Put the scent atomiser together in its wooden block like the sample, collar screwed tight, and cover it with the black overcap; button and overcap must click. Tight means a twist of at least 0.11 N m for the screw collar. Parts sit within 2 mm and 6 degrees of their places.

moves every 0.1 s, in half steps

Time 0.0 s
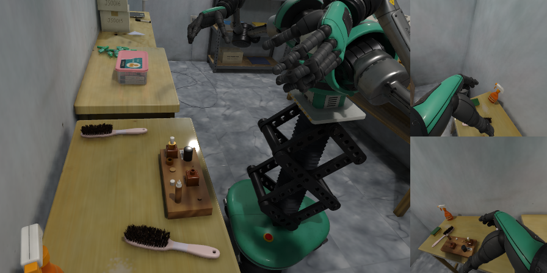C534 R508562489508562422402493484096t515488623i521606624m504606625r487607622l472604602e552585596 L530536366421561504502496600096t515512623i521394624m504394625r487393622l472396602e624565365

hold
Lm500502500
Li498500500m500519499r500511501l500502501
Li496500500m500544485r500542494l502524507
Li495500500m502555462r502563467l506554496
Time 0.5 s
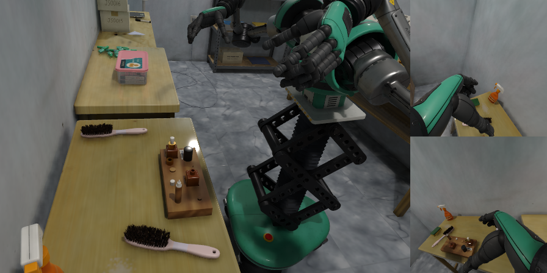C534 R508562489508562422402493484096t515488623i521606624m504606625r487607622l472604602e552585596 L530536366421561504502496600086t515512623i518395624m504428617r487423620l473411608e624565365

Lm502540456r503550448l507561468
Li498500500r502523457l505538455
Ll501511465
Lm500501494l500500486
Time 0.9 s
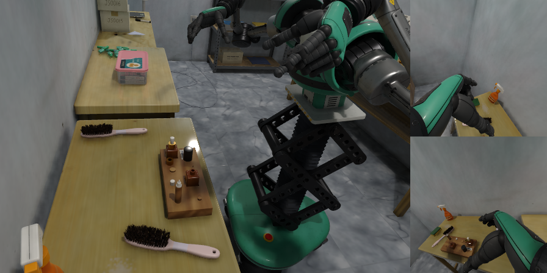C534 R508562489508562422402493484096t515488623i521606624m504606625r487607622l472604602e552585596 L530536366421561504502496600072t515512623i515395624m506457579r490461570l478462564e624565365

Lm500500495r500500498l501500497
Lr500500498l501500498
L497502503499504499500r500500498
L491506508496508496500r500500498
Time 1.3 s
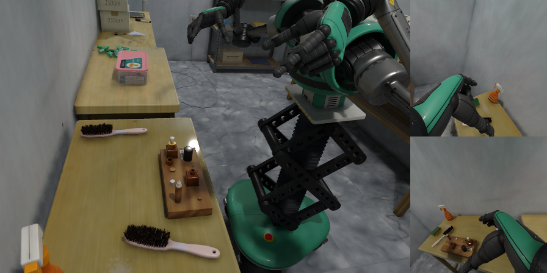C534 R508562489508562422402493484096t515488623i521606624m504606625r487607622l472604602e552585596 L530536367422562505504496600072t515512623i515394624m506456574r490461568l479462561e624565365

L484508515494514491500l500500499
L479512521493518490500l500499499e486500497
L473516527490524487500r500499499e480500497
L470518532487530484500l500499499e482502496
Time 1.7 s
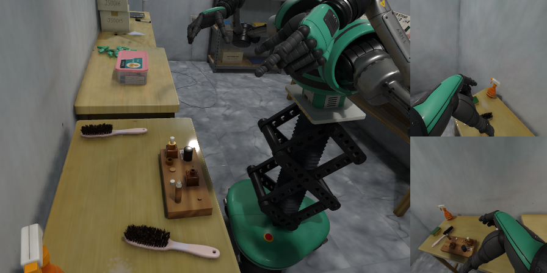C534 R508562489508562422401493484096t515488623i521606624m504606625r487607622l472604602e552585596 L525539372428568512518502598072t515512623i515394624m506456574r490460567l479461560e621565365

L467522538486534483500r500499499e482500496
L467524544482538482500e479498496
L464526549479542481500e479494496
L464528552477546480500e476494496
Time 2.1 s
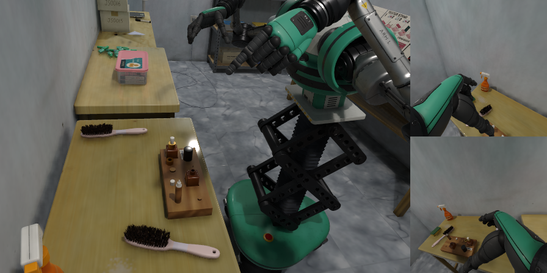C534 R508562489508562422401493484096t515488623i521606624m504606625r487607622l472604602e552585596 L519545382443579521546510588072t515512623i515394624m506456574r490460566l479461560e617564364

L466530554475550480500e475492497
L469532554472552480500e477488497
L471536554470554481500e483486497
L474536551469556483500e482484498
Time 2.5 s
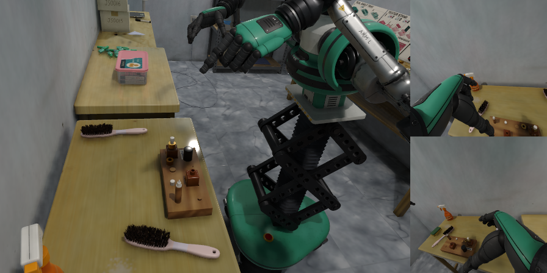C534 R508562489508562422402493484096t515488623i521606624m504606625r487607622l472604602e552585596 L513553393463591521577517561072t515512623i515394624m506456574r490460566l479461560e612561363

L479536547468556481500e480486497
L481536541468556484500e482486498
L484538535466554486500e487482499
L489540528468554487500e492480500
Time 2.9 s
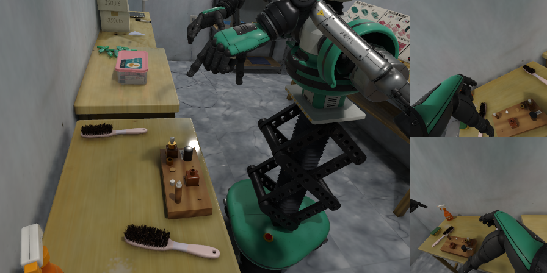C534 R508562489508562422401493484096t515488623i521606624m504606625r487607622l472604602e552585596 L510561402480598509596517522072t515512623i515394624m506456574r490460566l479461560e609557363

L491538520469552489500e499484499
L493538513470550490500e499484499
L494536508473548493500e500486497
L496534501475544494500e507488499
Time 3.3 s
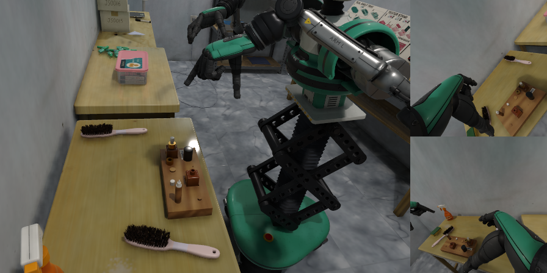C534 R508562489508562422401493484096t515488623i521606624m504606625r487607622l472604602e552585596 L509569404487599494598512483072t515512623i515394624m506456574r490460566l479461560e608553363

L497536494476540496500e507482499
L497534489477538497500e513480499
L500532486480536497500e513486499
L502524482483532500500e514488500
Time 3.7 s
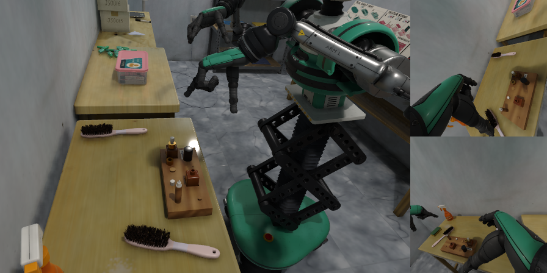C534 R508562489508562422402493484096t515488623i521606624m504606625r487607622l472604602e552585596 L509575401486597482590505456072t515512623i515394624m506456574r490460566l479461560e610550363

L503528480484528501500e514494500
L503526480486524503500e516494501
R500498500 L502524482487522501500e516494501
L503522483490520501500e513494501
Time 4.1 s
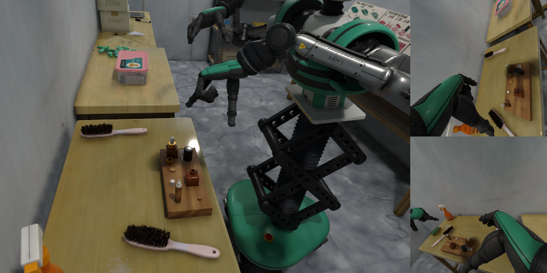C534 R508562489508562422401493484096t515488623i521606624m504606625r487607622l472604602e552585596 L509581397480595476580501440072t515512623i515394624m506456574r490460566l479461560e614548363

L503518483493516501500e514500500
L503512486494512503500e510500501
L503512489496510501500e508502500
L501510490496508501500
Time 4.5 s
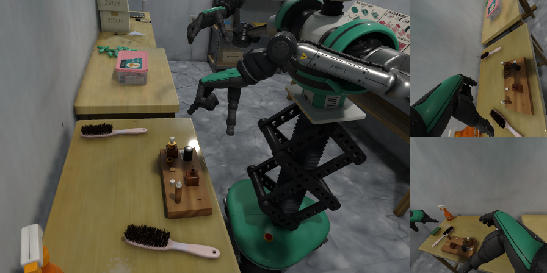C534 R508562489508562422402493484096t515488623i521606624m504606625r487607622l472604602e552585596 L509583395476594474574500433072t515512623i515394624m506456574r490460566l479461560e616548364

L501504493
L500504497
L500500500500502500500
L500500500
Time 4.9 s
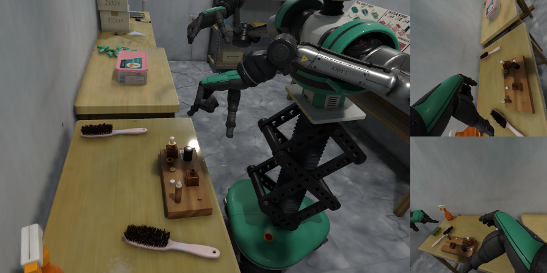C534 R508562489508562422401493484096t515488623i521606624m504606625r487607622l472604602e552585596 L509584394475593474573500432072t515512623i515394624m506456574r490460566l479461560e617548364

hold
hold
L492512497t500496501i500504501
L480528491t500490501i500509501
L463554483t500489501i500512501
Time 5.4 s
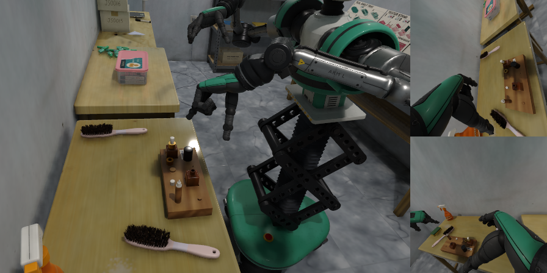C534 R508562489508562422402493484096t515488623i521606624m504606625r487607622l472604602e552585596 L507587393475593474573500432065t515508624i515400625m506456574r490460566l479461560e615549363

L449572477t500487500i500513500
L444586474497500500500t500488500i500513500
L446586474t500487500i500513500
L462580481t500486500i500513500
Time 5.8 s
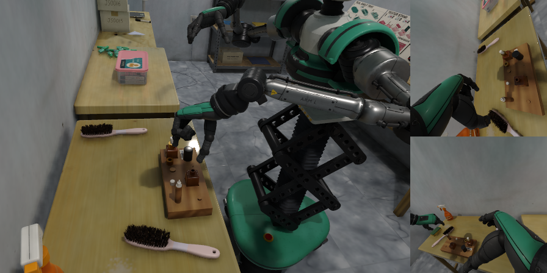C534 R508562489508562422401493484096t515488623i521606624m504606625r487607622l472604602e552585596 L496603388476593473573500432040t515492624i515417625m506456574r490460566l479461560e606556363

L477570489t500488500i500512500
L492556494t500490500i500512500
L497542497t500491500i500510500
L500524500t500491500i500504500
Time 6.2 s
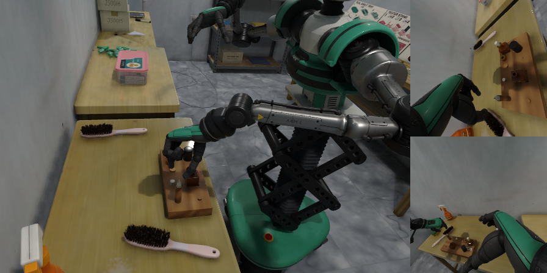C534 R508562489508562422402493484096t515488623i521606624m504606625r487607622l472604602e552585596 L493615387475593473573500432019t515478624i516431625m506457574r490460566l479461560e603560363

Lt500497500i499503500
L500500500t500497500
Lt500496499i500506499r500500499
Lt500498500i500502500r500500499
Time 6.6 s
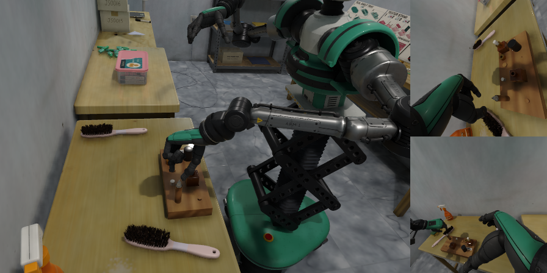C534 R508562489508562422402493484096t515488623i521606624m504606625r487607622l472604602e552585596 L493617387475593473573500432012t515473624i515434625m506457574r490460566l479461560e602560363

Lt500495499i501505499
L501502501t500501500i500499500r500500501
L503512509501500499500t500501500
L506524514503502500500
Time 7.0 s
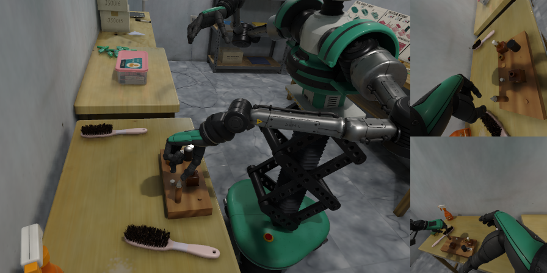C534 R508562489508562422402493484096t515488623i521606624m504606625r487607622l472604602e552585596 L493618388476593474573500432010t515471624i516436625m506457574r490460566l479461560e602560363

L506536514
L503544509
L501540504
L501528501
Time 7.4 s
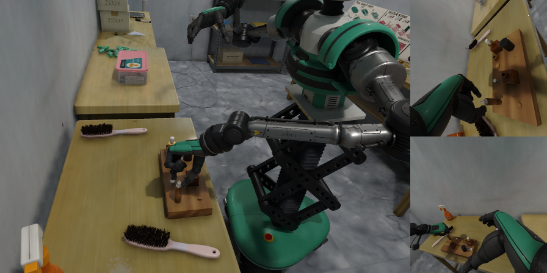C534 R508562489508562422401493484096t515488623i521606624m504606625r487607622l472604602e552585596 L494626390475593475573501432011t515472624i516436625m506456574r490460567l479461560e602562364

hold
L500504500
hold
Lt500496500i500503500
hold
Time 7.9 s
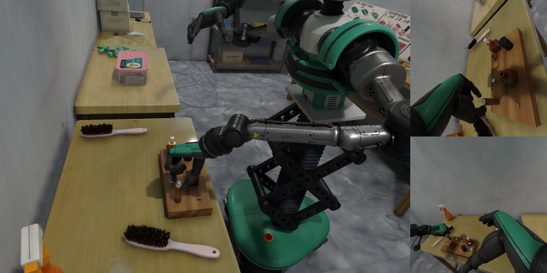C534 R508562489508562422402493484096t515488623i521606624m504606625r487607622l472604602e552585596 L494627390475593475573501432010t515471624i516436625m506456574r490460567l479461560e602563364

Lt500496500
Lt500497500i500503500
Lt500497500i500503500
Lt500497500i500503500
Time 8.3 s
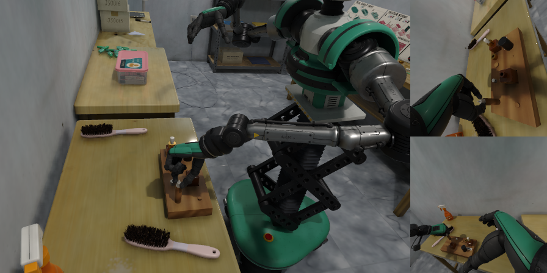C534 R508562489508562422402493484096t515488623i521606624m504606625r487607622l472604602e552585596 L494627390475593475573501432002t515466624i516440625m506457574r490460567l479461560e602563364

Lt499500500i499500500r500500499
Lt500496499i500504499m500500499r500500498l500500499
Lt500491497i501509497m500500497r500500497l500500497
Lt501490497i502510497r500500497l501500497
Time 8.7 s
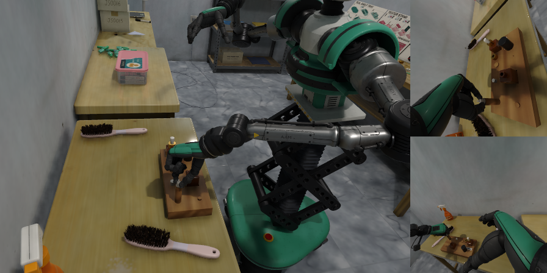C534 R508562489508562422402493484096t515488623i521606624m504606625r487607622l472604602e552585596 L494627390475593475573501432000t515463623i516443625m506456572r490460564l478461558e602563364

Lm500500497r500500497
Lm500500497r500500497l501499498
Lt501491497m500500497r500500497l501499498
Lm500500497r500500497l500500498
Li501508497m500500497r500500497l500500498
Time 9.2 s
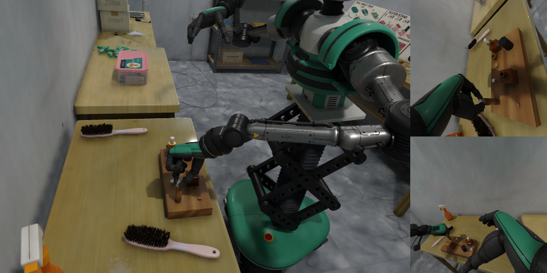C534 R508562489508562422402493484096t515488623i521606624m504606625r487607622l472604602e552585596 L494627390475593475573501432000t515463623i517443625m506456568r490460560l479460555e602563364

L501492499
L500478500t502491497m500500497r500499498l500499498
L500460500
L501448501
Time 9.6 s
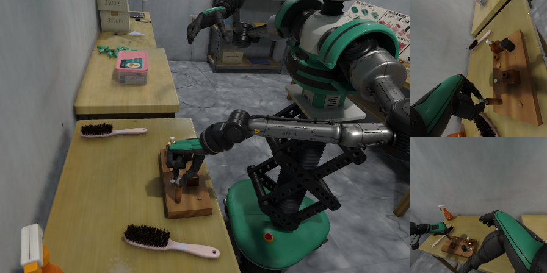C534 R508562489508562422402493484096t515488623i521606624m504606625r487607622l472604602e552585596 L494623390475593474573501432000t515463623i517443625m506456565r490459558l478459552e602562364

L501440501501500499500m500499498r500499499l500499499
L500436500
L507442516501502499500
L518454544500508500500r499499499l500500499
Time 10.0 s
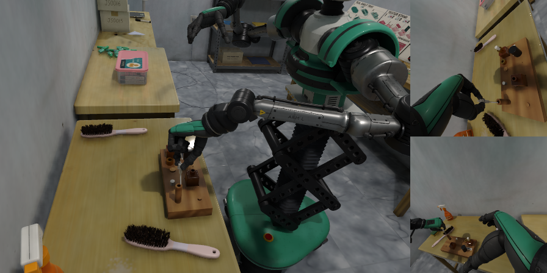C534 R508562489508562422402493484096t515488623i521606624m504606625r487607622l472604602e552585596 L494611390475594475573501431000t515463623i517443625m506455563r490459557l478458551e604559363

L531474571501512501500
L536490582503514500500
L534510574503512500500
L522530551501508499500
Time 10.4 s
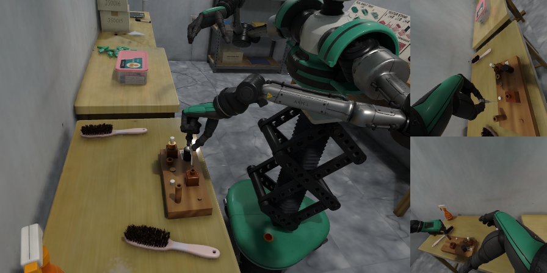C534 R508562489508562422402493484096t515488623i521606624m504606625r487607622l472604602e552585596 L501608405472594478566502425000t515463623i517443625m506455563r490458556l478458551e606557363

L511540526501504499500
L504538510
L501526501
L500512500
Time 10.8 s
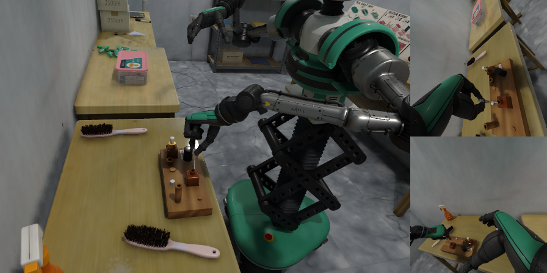C534 R508562489508562422401493484096t515488623i521606624m504606625r487607622l472604602e552585596 L503615409473594479565502424000t515463623i517443625m506455563r490458556l478458551e606558363

hold
hold
hold
L503504500503502503500
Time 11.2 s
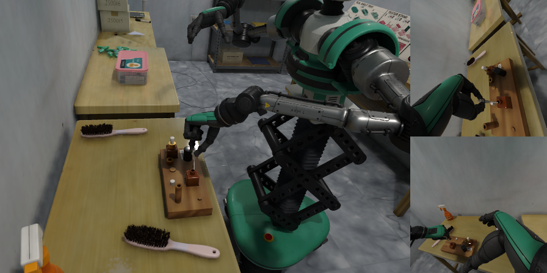C534 R508562489508562422402493484096t515488623i521606624m504606625r487607622l472604602e552585596 L503616409472594480565502424000t515463623i517443625m506455563r490458556l478458551e605558363

L504510499506502506500
L504526499506500506500
L501538499
L500546500
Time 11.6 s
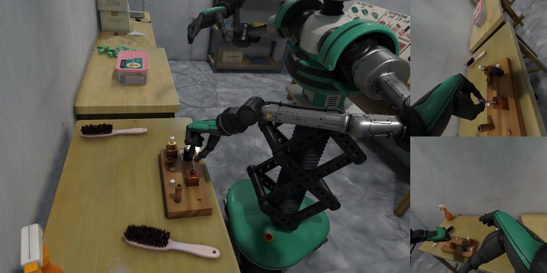C534 R508562489508562422402493484096t515488623i521606624m504606625r487607622l472604602e552585596 L503622409470594483564507424000t515463623i517443625m506455563r490458556l478458551e607558363

L499544499
L500536500
L500524500500500503500
L501518499
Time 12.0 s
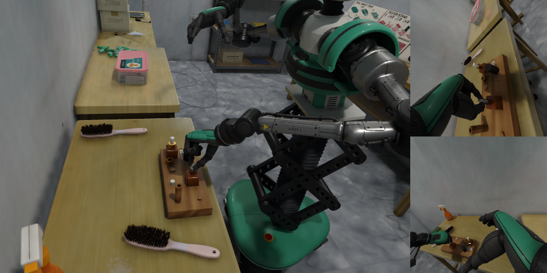C534 R508562489508562422401493484096t515488623i521606624m504606625r487607622l472604602e552585596 L503629409469593483564507424000t515463623i517443625m506455563r490458556l478458551e605561363

L501516499500500500500t502493498i501506498r500499500
L500512500t500498499i500502499
L500506500t500501500i500499500r500501500
Lt500501500i500499500r500501500
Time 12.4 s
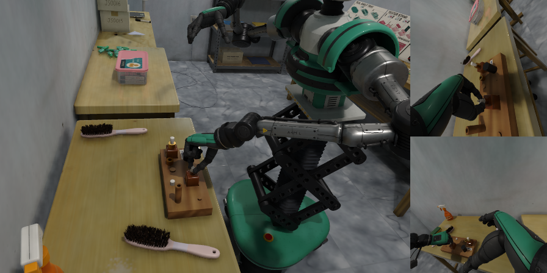C534 R508562489508562422402493484096t515488623i521606624m504606625r487607622l472604602e552585596 L503631409469594483565507424001t515465624i516442625m506455563r490458556l478458551e605561363

Lt500502500i500498500
Lt500502500i500498500
Lt500502500
L500496500t500503500i499498500m500501503r500501502l501501502
L500482500i499497500m500502504r500501504l500501503
L500466500t500503501m500501507l501502506
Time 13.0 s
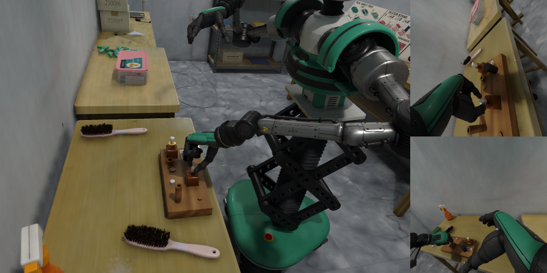C534 R508562489508562422401493484096t515488623i521606624m504606625r487607622l472604602e552585596 L503629409469594483564507424006t515468624i516438625m506457566r490459559l478459553e605561363

L500458500m500500504r500501506l500500504
L501460501i499499501m500500503l500500502
L500474503m500500502r500500504l500500502
Lm500500502r500500502
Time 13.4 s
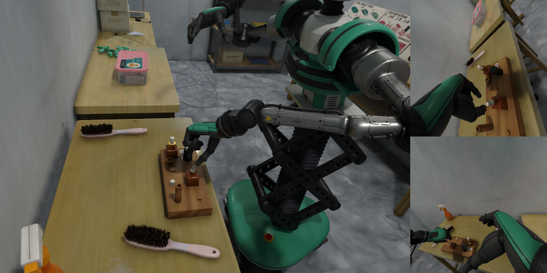C534 R508562489508562422402493484096t515488623i521606624m504606625r487607622l472604602e552585596 L503622409469594483564507424009t515470625i515436626m506457570r490460564l478460557e607558363

L500498500m500500502r500500502
Lm500500502l501500501
Lm500500502
Lt500505501i500494501m500500506
Lt500517502i502480502m499497521l500500501
Lt500530501i505470501m498476543
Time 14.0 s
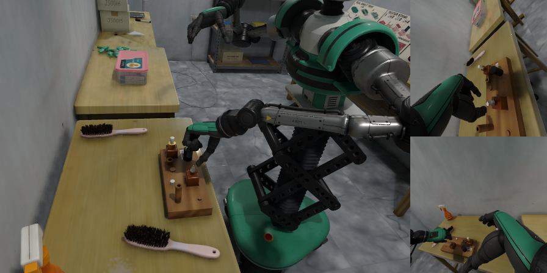C534 R508562489508562422402493484096t515488623i521606624m504606625r487607622l472604602e552585596 L503622409469594483564507424018t515476626i515428627m506458581r490460566l479460559e607558363

Lt500533498i507468497m498448545l500501501
Lt500526496i506479496m501447528
Li504488497m502462509
Lm502481500
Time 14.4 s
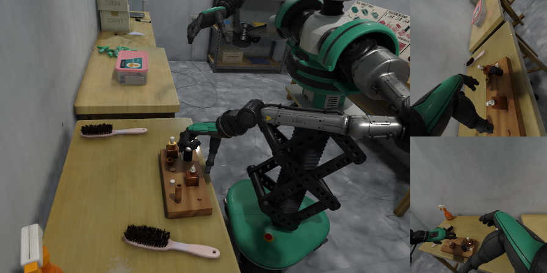C534 R508562489508562422402493484096t515488623i521606624m504606625r487607622l472604602e552585596 L503622409469594483564507424096t515510623i523396624m506402626r490460566l478461560e607558363

hold
hold
hold
hold
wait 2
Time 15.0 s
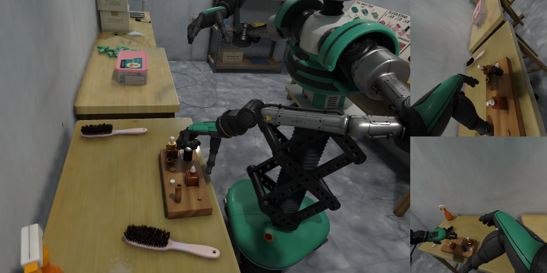C534 R508562489508562422402493484096t515488623i521606624m504606625r487607622l472604602e552585596 L503622409469594483564507424096t515512623i523394624m506394625r490460566l478461560e607558363

L491498506504490499500t500488502i500508501m500506500
L484498513507480496500t500483502i500514501m500512500
L479498521509472494500t500484501i500514500m500513500
L476498524511466494500t500488500i500512500m500512500e467522504
